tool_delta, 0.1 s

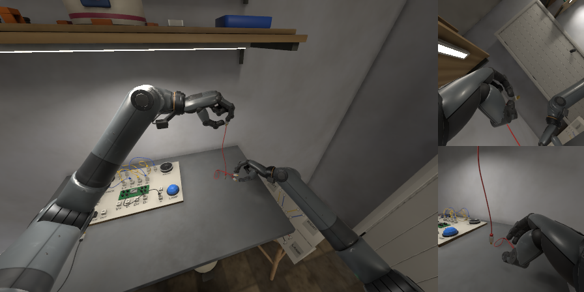R 97 524 485, -70 71 5, -31 -37 87, 28, tips 17 25 123, 26 69 124, 6 69 125, -13 40 66. L 25 204 411, 66 74 14, -73 67 -12, 1, tips 17 -33 108, 25 -55 109, 6 -45 65, -13 -42 58. Base. Head 0 36. Camera 1469, 0 59 81, 100 0 0

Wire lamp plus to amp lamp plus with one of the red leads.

R502506504505489519501t500500500i500500500r500500500 L500500500500500500499t501497498i500504498m500500500r500500500 B500500500
